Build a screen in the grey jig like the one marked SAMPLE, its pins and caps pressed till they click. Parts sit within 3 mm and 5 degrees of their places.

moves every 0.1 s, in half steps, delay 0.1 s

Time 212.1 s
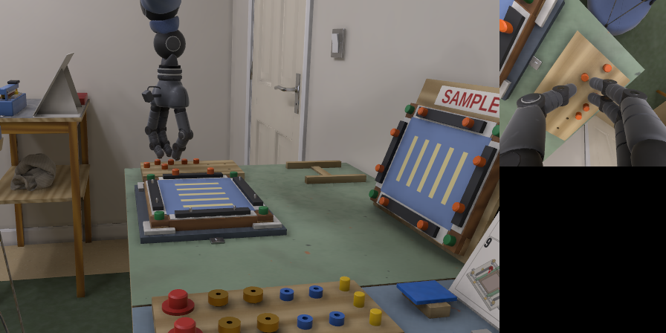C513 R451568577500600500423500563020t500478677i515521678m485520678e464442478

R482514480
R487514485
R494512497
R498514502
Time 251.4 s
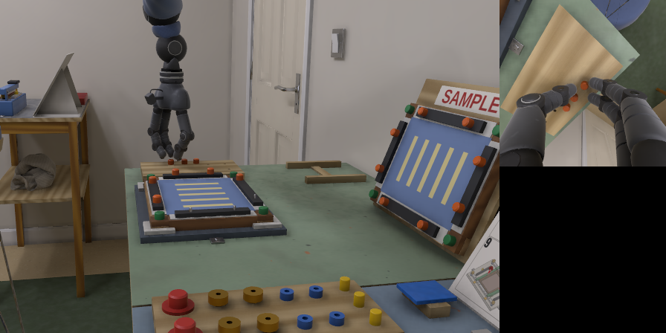C513 R451571587500600500423500563020t500478677i515520678m485520678e463444488

R498516502
R498514502
R498512500
R498508500
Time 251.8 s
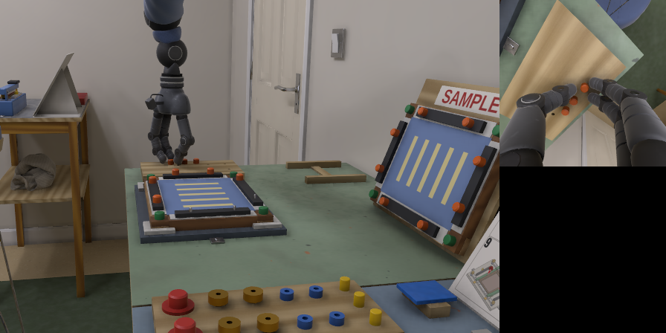C513 R451574587500600500423500563020t500478677i515520678m485520678e464446489

hold
hold
Rt500505500i500496500m500495500
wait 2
Rt500505500i500496500m500495500
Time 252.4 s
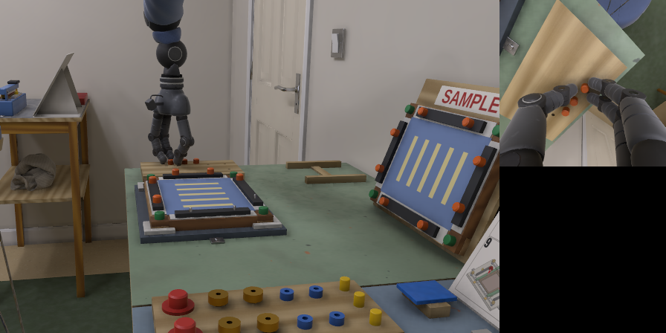C513 R451574587500600500423500563015t500480677i515518678m485517678e464446489

Rt500505500i500496500m500495500
Rt500505500i500496500m500495500
R496506502t500501500i500496500m500495500
Rt500499500i500496500m500495500
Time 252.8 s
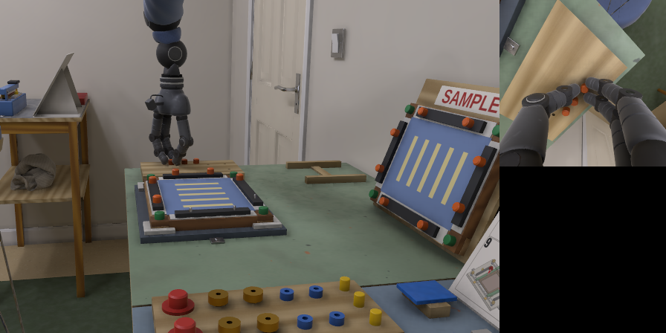C513 R451574587500600500423501563006t500484677i515513678m485512678e464446489

Rt500502499i500501500m500499499
Rt500505498i500500499
Rm500500499
hold
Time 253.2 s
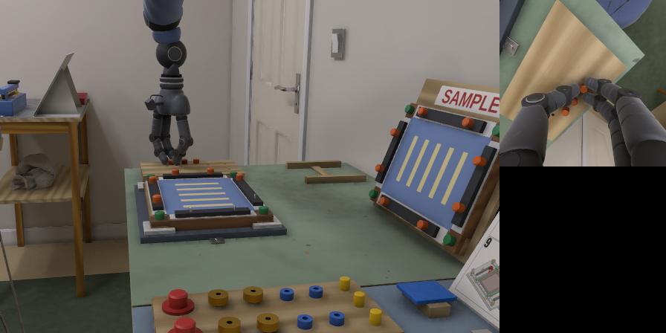C513 R451574587500600500423501563005t500484677i515513678m485510678e464446489

Rt500503500i500498500m500498500
hold
Rm500498499
R500496498t500503499
R503478494
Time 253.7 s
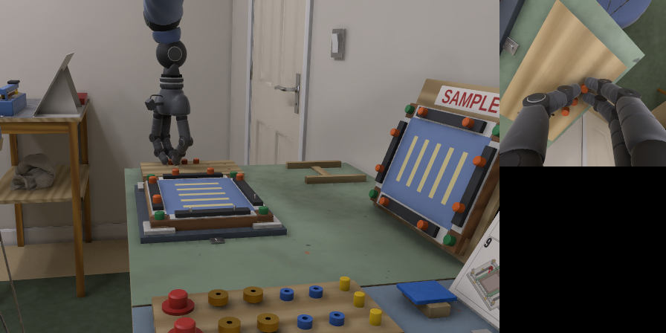C513 R451574587500600500423501563004t500485677i515513678m485510678e464446489

R516468474
R533472445e500474438
R547482421e503478417
R556484413e502482407
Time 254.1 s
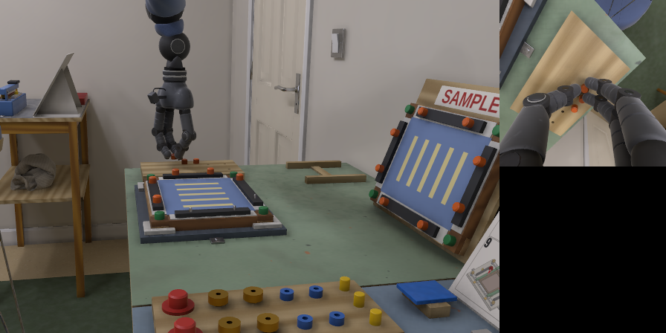C513 R455569581500600500423500563004t500486677i515513678m485511678e464442482

R556484413e500486410
R556484413e496486412
R554484413e492484414
R554484413e490486417
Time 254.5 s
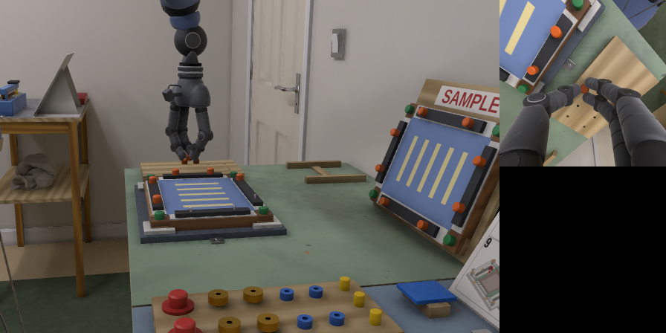C513 R467565562500600500423500563003t500486677i515513678m485510678e464439462

R556484413e489488419
R556484413e485486423
R554486415
R556484415
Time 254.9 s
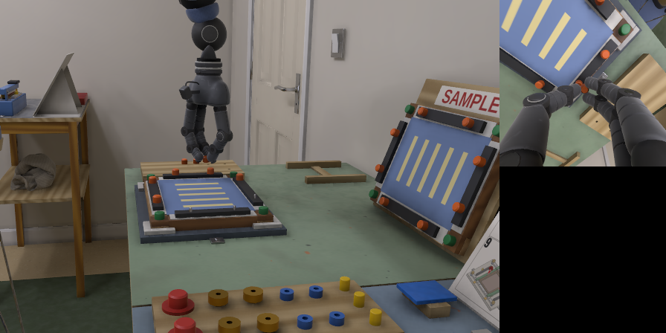C513 R479561543500600500423500563003t500486677i515513678m485510678e462436444

R556484413
R554484413e478490436
R554484415e479490444
R556484413e479492446
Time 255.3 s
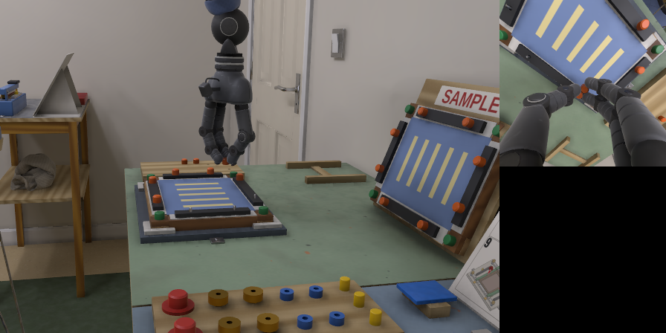C513 R492558524500600501423499563003t500486677i515512678m485510678e457435428

R553496419e484500451
R549518423e490512459
R537536442
R519548468
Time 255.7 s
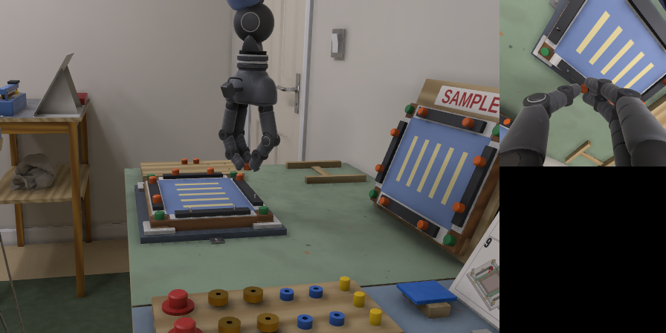C513 R504557506500600501423499563003t500486677i515512678m485510678e454435416

R503540494
R498520502
hold
hold
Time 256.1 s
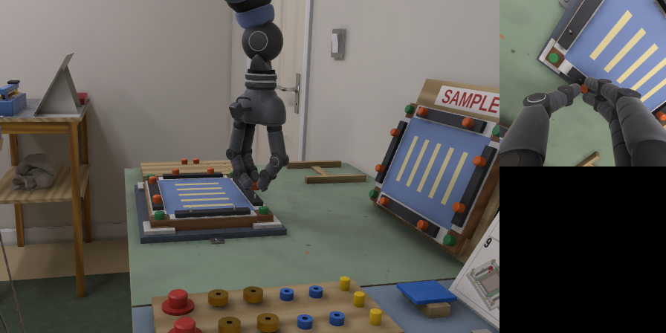C513 R507565501500600500423500563003t500486677i515512678m485510678e455439415

hold
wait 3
R498500504
hold
hold
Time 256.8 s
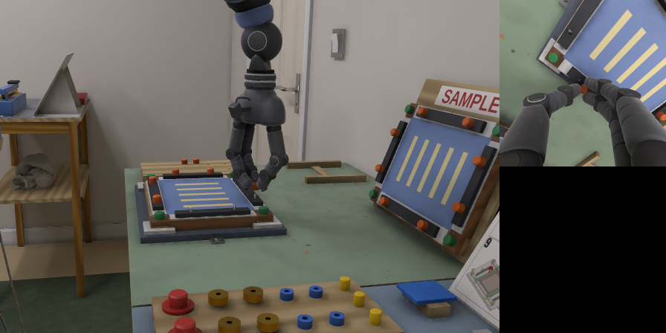C513 R507565502500600500423500563003t500486677i515512678m485510678e455439415

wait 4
R497500486
R497500472
R498502478
R497504494
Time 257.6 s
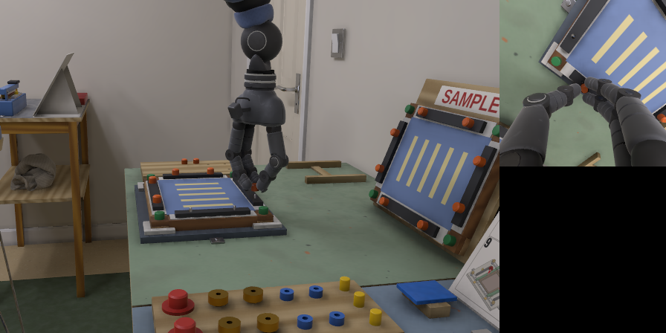C513 R506565499500600500423500563003t500486677i515512678m485510678e454439412

R498508502
R498510502
R498510502
R498508502
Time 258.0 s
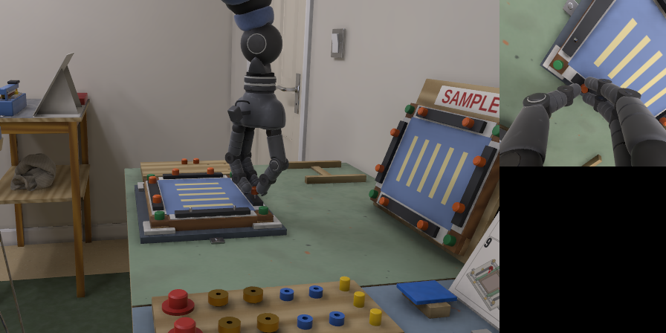C513 R506566498500600500423500563003t500486677i515512678m485510678e454440411

R498506502
hold
hold
hold
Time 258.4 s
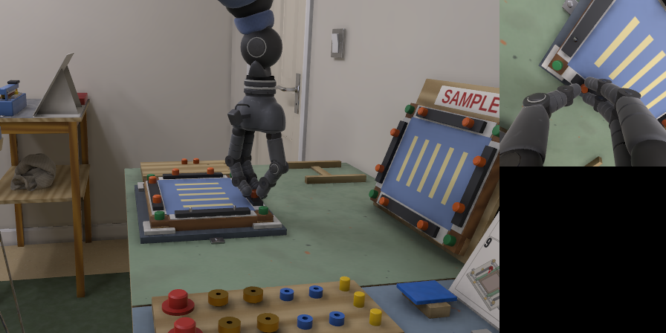C513 R506567498500600500423500563003t500486677i515512678m485510678e455441412

Rt500502499i500500499m500499500
Rt500498500i500503500m500504501
Rt500494500i500507500m500508500
Rt500493500i500507500m500509500
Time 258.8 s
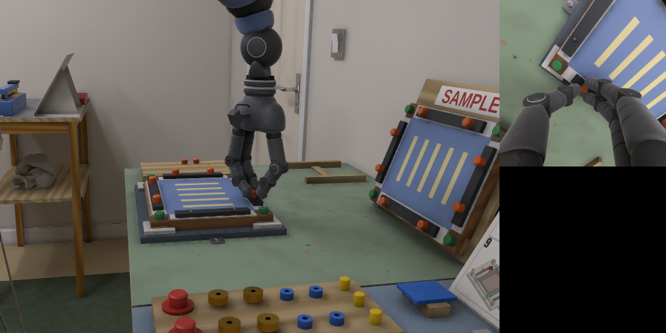C513 R506567498500600500423500563005t500485676i515513678m485511678e455441412

Rm500507500
hold
hold
hold
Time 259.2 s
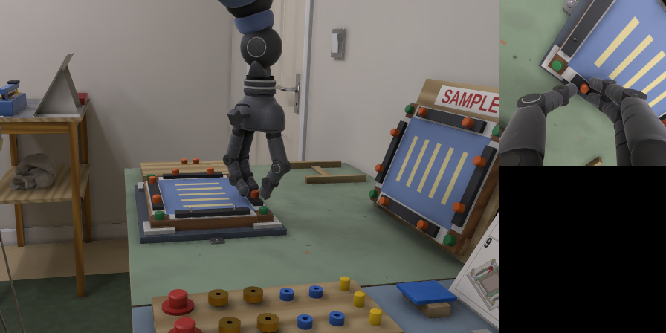C513 R506567498500600500423500563020t500478676i515520678m485520678e455441412

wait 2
R498486502e496488502
R496474502e492480503
R487476511
R476488520
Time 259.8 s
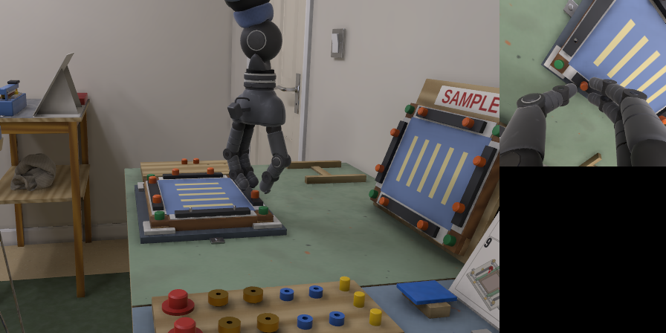C513 R506564498500600500423500563020t500478676i515520678m485521678e454439412

R472498523
R476504520
R485512511
R496518504
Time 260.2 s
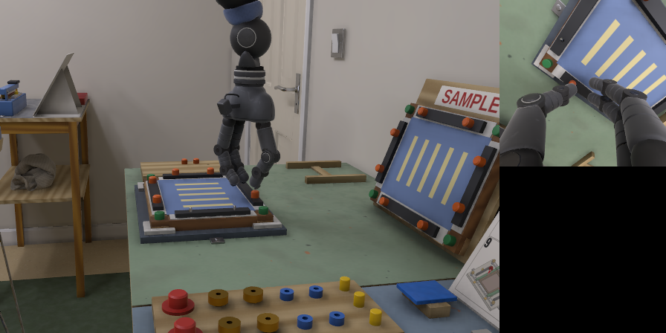C513 R501564502500600500423500563020t500478676i515520678m485521678e454438413

R500520500
R502518500
R500518500t500498501
R498520500t500496502
